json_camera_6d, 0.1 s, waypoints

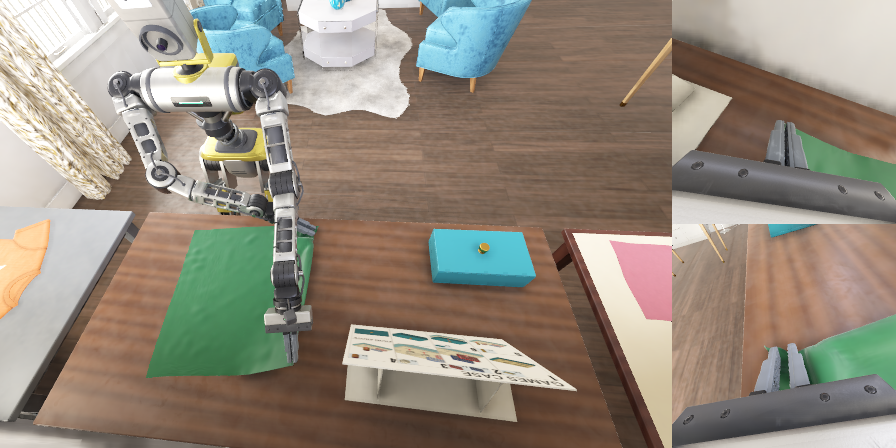R -87 23 1061, 81 39 43, -10 82 -57, 13. L -108 330 745, 7 99 8, -100 7 2, 2. Base. Camera 1674, -6 -57 -82
{"right": {"position": [-0.087, 0.023, 1.061], "rotation": [0.573, -0.420, -0.703, -0.097, 0.818, -0.568], "gripper": 0.013}, "left": {"position": [-0.108, 0.330, 0.745], "rotation": [-0.012, 0.082, -0.997, -0.997, 0.073, 0.018], "gripper": 0.002}, "base": [0.000, 0.000, 0.000]}

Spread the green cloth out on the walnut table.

{"right": {"position": [-0.089, 0.024, 1.064], "rotation": [0.580, -0.415, -0.701, -0.097, 0.819, -0.565], "gripper": 0.013}, "left": {"position": [-0.106, 0.352, 0.771], "rotation": [-0.014, 0.094, -0.995, -0.997, 0.078, 0.021], "gripper": 0.000}, "base": [0.000, 0.000, 0.001]}
